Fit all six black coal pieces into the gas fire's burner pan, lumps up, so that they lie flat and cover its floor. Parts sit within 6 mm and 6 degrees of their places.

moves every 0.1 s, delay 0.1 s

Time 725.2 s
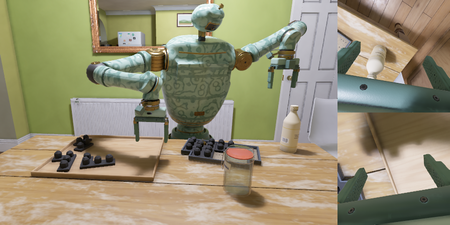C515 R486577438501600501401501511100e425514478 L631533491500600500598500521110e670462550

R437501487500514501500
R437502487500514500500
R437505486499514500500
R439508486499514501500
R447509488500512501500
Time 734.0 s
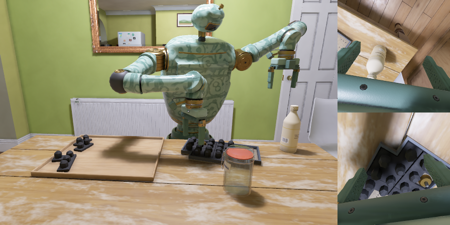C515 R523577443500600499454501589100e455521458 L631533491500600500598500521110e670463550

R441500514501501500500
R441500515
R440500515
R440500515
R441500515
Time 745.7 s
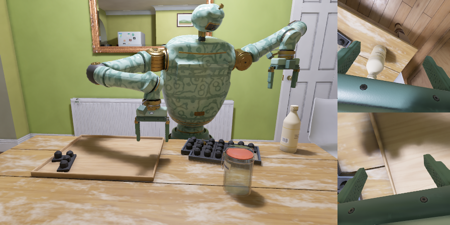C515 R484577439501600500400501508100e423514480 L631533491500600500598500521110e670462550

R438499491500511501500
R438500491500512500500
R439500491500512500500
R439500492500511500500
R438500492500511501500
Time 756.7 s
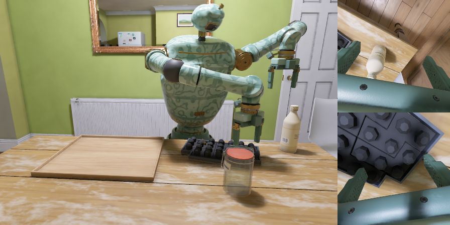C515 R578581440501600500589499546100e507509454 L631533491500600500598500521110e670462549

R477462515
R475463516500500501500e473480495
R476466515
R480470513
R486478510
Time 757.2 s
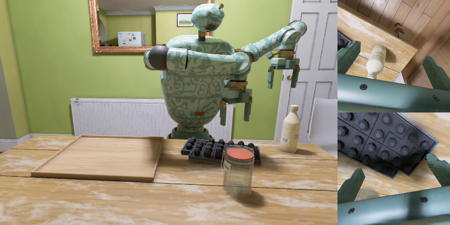C515 R566559447501600500589500546110e493497451 L631533491500600500598500521110e670462549

R491485506
R496492503
hold
hold
hold
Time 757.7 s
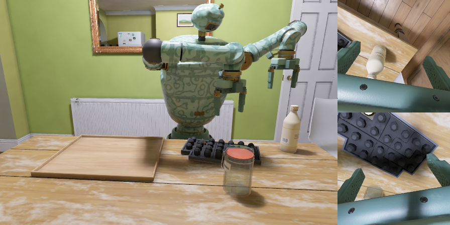C515 R562552450500600500589500546110e489493451 L631533491500600500598500521110e670462549

hold
hold
hold
hold
hold
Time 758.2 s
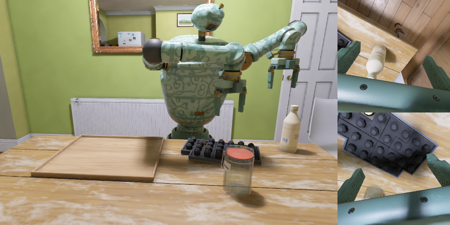C515 R562552450500600500589500546110e489493451 L631533491500600500598500521110e670462549

hold
hold
hold
hold
hold
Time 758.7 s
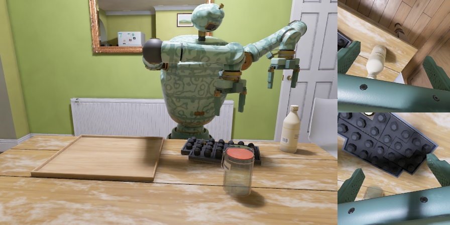C515 R562552450500600500589500546110e489493451 L631533491500600500598500521110e670462549

done
